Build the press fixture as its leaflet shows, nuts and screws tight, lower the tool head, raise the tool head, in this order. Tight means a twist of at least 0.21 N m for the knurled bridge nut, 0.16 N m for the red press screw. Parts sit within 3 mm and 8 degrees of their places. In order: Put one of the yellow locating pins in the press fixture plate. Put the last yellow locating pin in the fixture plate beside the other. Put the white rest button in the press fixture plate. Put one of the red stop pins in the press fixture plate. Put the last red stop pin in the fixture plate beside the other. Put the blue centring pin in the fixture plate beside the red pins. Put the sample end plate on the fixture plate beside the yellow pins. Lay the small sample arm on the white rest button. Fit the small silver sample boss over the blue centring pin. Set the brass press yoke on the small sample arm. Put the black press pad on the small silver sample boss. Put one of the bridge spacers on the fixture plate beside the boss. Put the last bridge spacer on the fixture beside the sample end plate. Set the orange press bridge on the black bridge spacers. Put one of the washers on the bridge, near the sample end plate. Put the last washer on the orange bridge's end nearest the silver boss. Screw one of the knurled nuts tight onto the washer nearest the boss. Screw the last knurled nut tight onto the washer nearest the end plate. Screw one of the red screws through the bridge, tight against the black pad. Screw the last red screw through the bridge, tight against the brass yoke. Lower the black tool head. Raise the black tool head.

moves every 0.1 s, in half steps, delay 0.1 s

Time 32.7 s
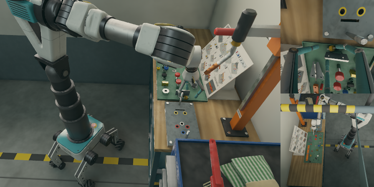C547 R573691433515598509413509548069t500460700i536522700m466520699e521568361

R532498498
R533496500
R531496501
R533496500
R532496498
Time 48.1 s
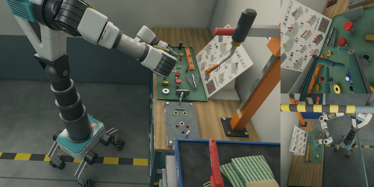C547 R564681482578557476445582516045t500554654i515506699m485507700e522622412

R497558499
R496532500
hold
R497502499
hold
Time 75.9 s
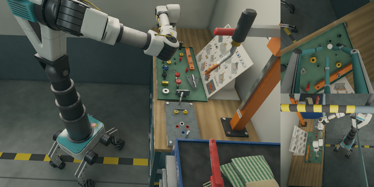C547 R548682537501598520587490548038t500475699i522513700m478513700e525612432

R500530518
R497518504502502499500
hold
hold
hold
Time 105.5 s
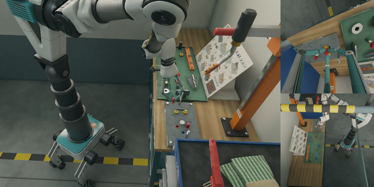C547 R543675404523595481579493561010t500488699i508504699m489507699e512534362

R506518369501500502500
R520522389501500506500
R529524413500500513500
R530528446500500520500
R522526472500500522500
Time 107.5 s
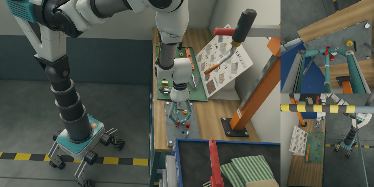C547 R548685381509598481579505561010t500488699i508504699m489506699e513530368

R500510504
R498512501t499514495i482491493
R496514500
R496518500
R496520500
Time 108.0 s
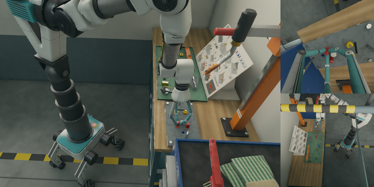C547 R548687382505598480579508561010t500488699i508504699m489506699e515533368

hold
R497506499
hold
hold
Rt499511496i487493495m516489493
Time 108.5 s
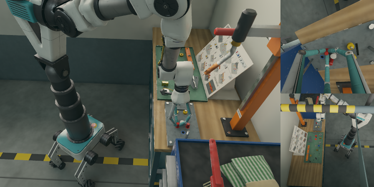C547 R548690382506598480579508561010t500488699i507504699m488506699e516535368

R496498502t500504499i496498499m505496498
Rt500499500i501500500m499500500
R496494502t500499500i501501500m499501500
R496478502t500498500i502501500m499501500
R493462503t500498500i502501500m499501500
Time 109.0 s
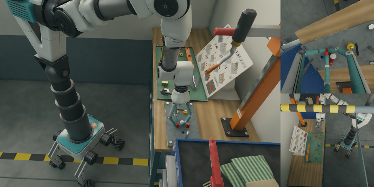C547 R548689382505598480579508561014t500486699i509505700m486508700e515534368

R476444514t500494500i506503500m496502500
R454438529503500501500t500491500i511506500m493504500
R438442556507500501500t500493500i510506500
R432450581511500504500
R450456604511500504500
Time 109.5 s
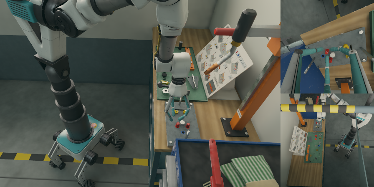C547 R541679388505598482579507561034t500476699i520511700m480512700e510524369

R472456618511500504500t500500501
R491456626511500504500
R502458630511500504500
R513462629511500504500
R522468629511500504500e534542511
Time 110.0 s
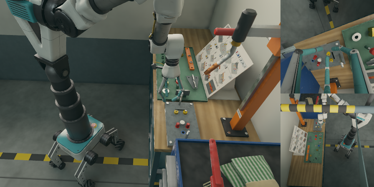C547 R537670413503599489579504562036t500476700i521512700m479512700e512525371

R532474629513500505500e541558512
R542480626512500503500
R543486614511500504500
R540490598510500502500
R533494573
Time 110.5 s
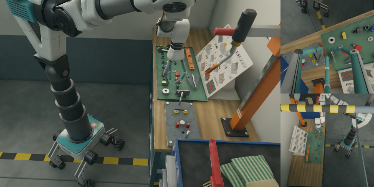C547 R545666439500600496578502562036t500476700i521512700m479512700e520539373

R521494550506500499500
R511494528
hold
R500496504
R498498501500500500500
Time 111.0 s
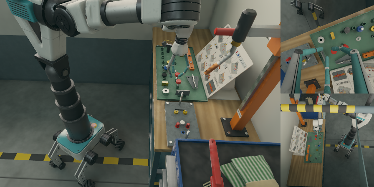C547 R549666448500600500579500562036t500476700i521512700m479512700e523545373

hold
hold
hold
Re501514493
Re500538478
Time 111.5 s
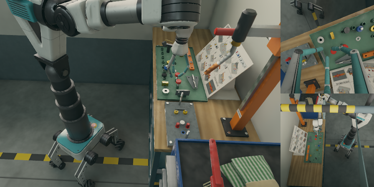C547 R549666448500600500579500562036t500476700i521512700m479512700e523546373

Re501552473
Re500566467
Re499562470
Re499558474
Re499544485
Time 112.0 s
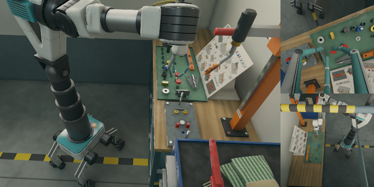C547 R549666448500600500579500562036t500476700i521512700m479512700e523557367

Re499538489
Re498538487
hold
Re499526494
Re499526494
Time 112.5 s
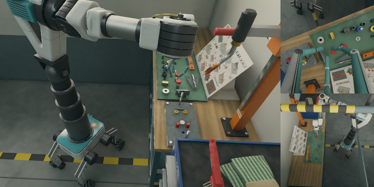C547 R549666448500600500579500562036t500476700i521512700m479512700e522563365

hold
Re499522494
R496498500
Re500520496
hold
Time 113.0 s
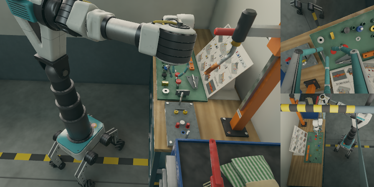C547 R549666448500600500579500562036t500476700i521512700m479512700e522567364

Re500518496
hold
hold
hold
hold
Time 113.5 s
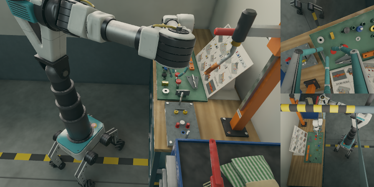C547 R549666448500600499579500562036t500476700i521512700m479512700e522570363

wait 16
R495484504500502500500t500497500i503502500m497502500
R494476512502506499500t500496500m496502500
R492484539504516498500i503502500m497502500
R490506567504528498500
R487524599505542497500
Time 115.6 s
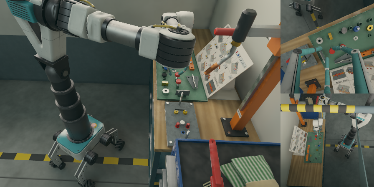C547 R548664453500600501583499556043t500472700i524514700m476514700e524572366

R486536615507550497500
R483538623506554495500
R482540626508554494500
R483540628508554494500
R481542624508552494500
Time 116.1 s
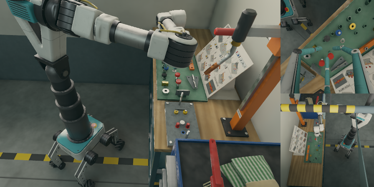C547 R547672478504600504597495522044t500472700i525514700m476514700e531585385

R483542610506546495500
R484544587506538495500e506546577
R489542556505526497500
R494536529
R497524508
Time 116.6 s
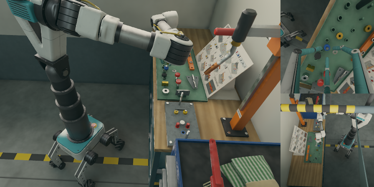C547 R545682495507600506600493496044t500472700i525514700m476514700e532595400

hold
R497502499
hold
hold
R497508499499500498500
R497518499
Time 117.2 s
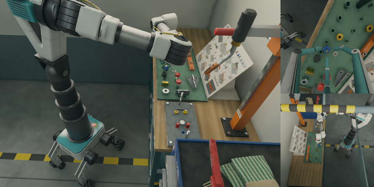C547 R545684496508599507600492496044t500472700i525514700m476514700e532596400

R497532499
R498538501
R498536501
R497528499
R497516499
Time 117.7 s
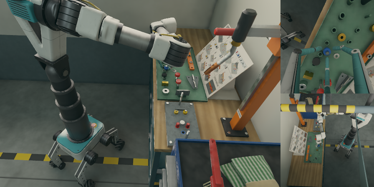C547 R545691496508599506600492496044t500472700i525514700m476514700e531599401

hold
hold
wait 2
Rt500506500i496497500m505497500
hold
Rt500506500i496497500
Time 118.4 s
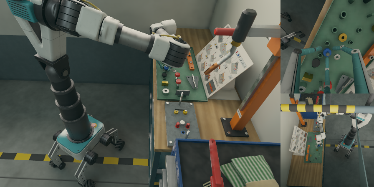C547 R545692496508599506600492496038t500475700i523513700m478513700e531599401

Rt500506500i495498500m505497500
Rt500506500i495498500
Rt500506500i495498500m505497500
Rt500501500i495497500m500500499
Rt500507497i493495497m509495497
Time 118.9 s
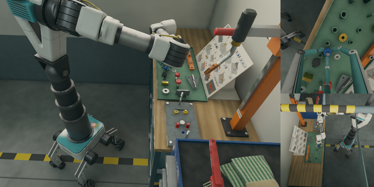C547 R545692496508599506600492496027t500482701i517511700m482511700e531599401

Rt500513495i485491494m517490494
Rt500514495m517490494
hold
Rt500512496m516489494
R497484499
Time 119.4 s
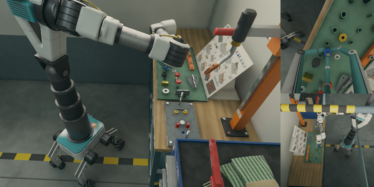C547 R545692496508599506600492496025t500483699i516510699m483511700e531599401

R497468499
R495450485499498498500
R493438457499496498500
R489442421500494500500i485491494m517489494
R487456389500492500500t500514496i482490493m519488493
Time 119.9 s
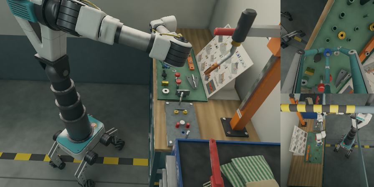C547 R544683490509599506600491498025t500483699i516510699m482511700e532594395

R484472368500490500500t500516495i480489492m521486492
R483480357500490500500i480488492m522486491
R483484353498488501500
R483484353498488501500
R483484353498488501500
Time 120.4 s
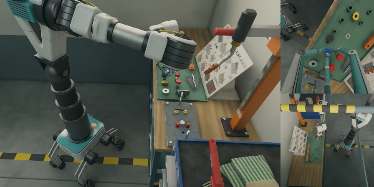C547 R542680462509599507599491506024t500483699i516510699m482510699e526577370

R482484356501490502500e437398399
R481484354501490502500
R484484355501490502500
R484484355498490501500
R486486354498490501500
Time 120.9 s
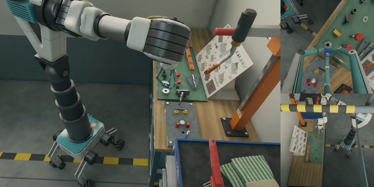C547 R539677432508599508599491513024t500483699i516510699m483510699e511555351

R488488353498490501500
R490490352498488501500e419418456
R492492353500488500500
R492494353500490500500i479489492
R500494356500490500500
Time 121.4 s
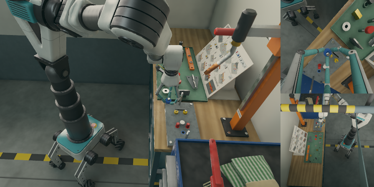C547 R537676401507599509597492521024t500483699i516510699m482510699e494537342

R512494357498490501500
R538496371497488499500e478474500
R573500392497488499500e502504499
R588516420499488498500e527534501
R585538446
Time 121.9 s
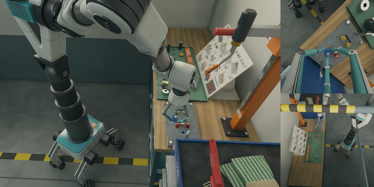C547 R546676376506599509595492528024t500483699i515510699m482510699e489532341

R561554469500494500500
R533552486
R514540496
R502522499
R498510501
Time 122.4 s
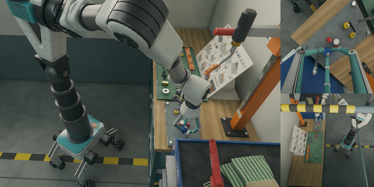C547 R555686372506599509595492531024t500483699i515510699m482510699e497540343

hold
R496502502
hold
hold
hold
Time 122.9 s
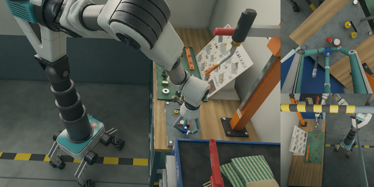C547 R555687372506599509595492531024t500483699i515510699m482510699e497540343

R495500503497500499500
R493504503496500497500
R492506506
R493508503
R495510504
R496512502
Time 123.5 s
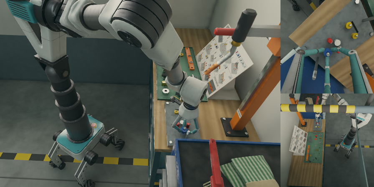C547 R554688372507599507595491531024t500483699i515510699m482510699e499540344

R498516501
R498518501
R496514502
hold
Rt499515495i480487491m523487491
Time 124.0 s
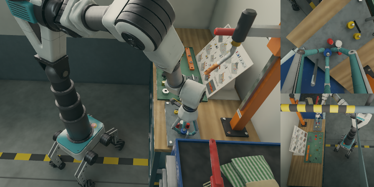C547 R554691372507599507595491531024t500484699i515510699m482510699e500542345

hold
hold
R498500501t500507498i489494496m512493496
R498498501t500500501i500501500m500499500
R498496501t500499500i501501500m499500500
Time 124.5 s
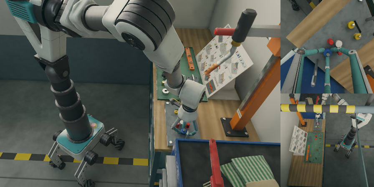C547 R554692372507599507595491531025t500484699i516510699m482511700e500542345

R496490502t500498500i501500500m499500500
R496476502t500498500i501500500m499500500
R491460504500498500500t500497500i502501500m498501500
R467448515497488499500t500494500i504502500m496502500
R441444530497476499500m498501499
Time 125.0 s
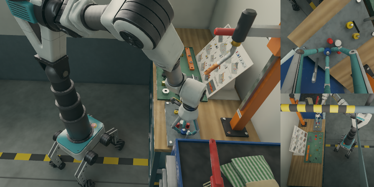C547 R553688372507599508594491532031t500480699i518512700m479512700e497539344

R416454551496460500500t500496500e469462495
R405464574496450500500i501500500e479474497
R422472601494442501500e503492505
R450474623494442501500e527508516
R477474639494442501500e548524526
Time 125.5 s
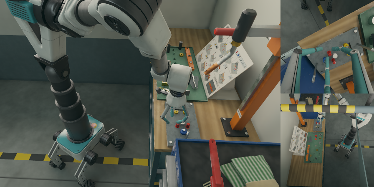C547 R538679385505600506580492559038t500475699i521513700m478513699e494533344

R493474645494442501500e559536532
R506474643495442503500e565548535
R519476642495442503500
R541480633496440502500
R565484624496440502500
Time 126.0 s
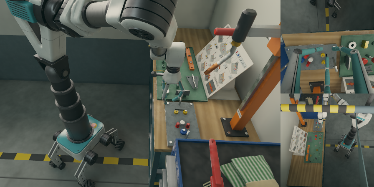C547 R539674414503600503549496587038t500475699i521513700m478513699e507542351

R591488607496440502500
R604494592496444502500
R599510573496452502500
R582526556498460501500
R552538535498474501500
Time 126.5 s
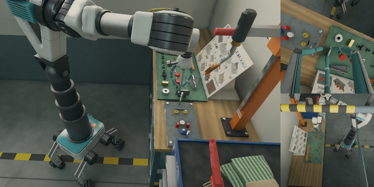C547 R558674434500600501512499599038t500475699i521513700m478513699e520561361

R526538517
R507526506
hold
hold
hold
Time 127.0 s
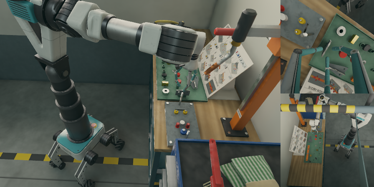C547 R563680437499600500503500600038t500475699i521513700m478513699e522567364

hold
R498512496501498497500t500504500i496497500m503498500
R497526495
R497534495t500504500i496497500m503498500
R496532497t500499500i500499500m499500500
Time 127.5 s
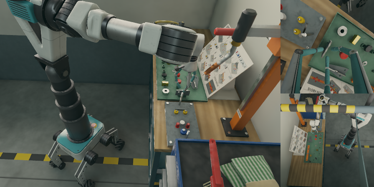C547 R563684437500600500502500600030t500479699i518510700m481511699e523568365

R496522497t500504499i494496498m505497499
Rt500501500i499500500m501499500
Rt500503499i496498499m503498499
Rt500508498i490495497m510494497
Rt500501500i499499500m501500500
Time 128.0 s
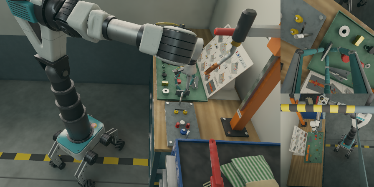C547 R563687437501600500502500600019t500483698i512507698m485508698e523569365

R497498499500498500500t500504499i495497498m507497498
Rt500495502i508504503m494504503
Rm496502502
hold
hold
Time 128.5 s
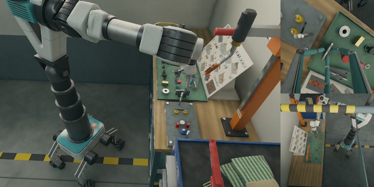C547 R563687437500600500501500600025t500481699i516509700m484509699e523569365

Rt500505500i495497500m504498500
hold
Rt500505500i495497500m504498500
Rt500505500i495497500m504497500
Rt500505500i495497500m504497500
Rt500505500i495497499m504497500
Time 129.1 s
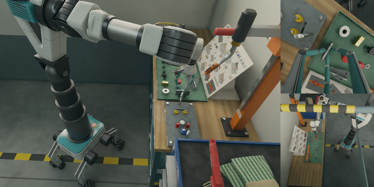C547 R563687437500600500501500600011t500488699i510506700m489506699e523569365

Rt500499500i494496499m504497500
Ri494496499m500500499
Rt500502499i498498499m501499499
Rt500510497i493495496m508496497
Rt500516495i486491493m516491494
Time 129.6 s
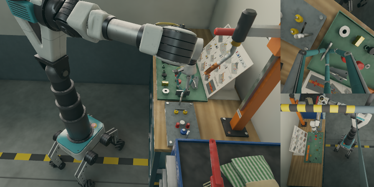C547 R563687437500600500501500600006t500488700i505504700m492505699e523569365

Rt500519493i481487490m520488491
Ri481487490m518488491
hold
Rm518488491
Ri482487490
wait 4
R498494501
hold
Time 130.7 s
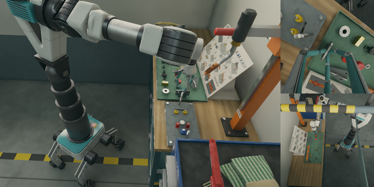C547 R563687437500600500501500600001t500491699i503504699m495504698e523569365

hold
hold
R497480499
R495462498
R482438491
